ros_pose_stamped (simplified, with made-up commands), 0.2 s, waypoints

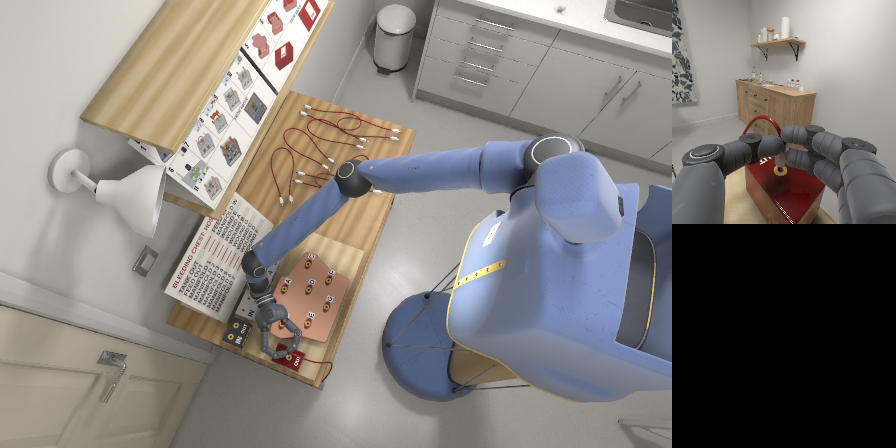R 585 373 946, -70 70 -15, 70 71 1, 0, tips 0 -12 159, 15 6 160, -15 12 161. Base. Camera 375 444 2438, 14 -35 -93, -93 -36 0
pose: {position: {x: 0.5850, y: 0.3730, z: 0.9456}, orientation: {x: -0.284, y: -0.704, z: -0.252, w: 0.601}}
gripper: {position: 0.0000}
thumb: {thumb_x: 0.0000, thumb_y: -0.0124, thumb_z: 0.1589}
index: {index_x: 0.0152, index_y: 0.0057, index_z: 0.1601}
middle: {middle_x: -0.0152, middle_y: 0.0119, middle_z: 0.1610}
base: {forward: 0.0000, left: 0.0000, turn_left: 0.000}

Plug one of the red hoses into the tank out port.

pose: {position: {x: 0.5821, y: 0.3750, z: 0.9417}, orientation: {x: -0.284, y: -0.704, z: -0.251, w: 0.601}}
thumb: {thumb_x: 0.0000, thumb_y: 0.0003, thumb_z: 0.1509}
index: {index_x: 0.0152, index_y: -0.0018, index_z: 0.1552}
middle: {middle_x: -0.0152, middle_y: -0.0011, middle_z: 0.1540}
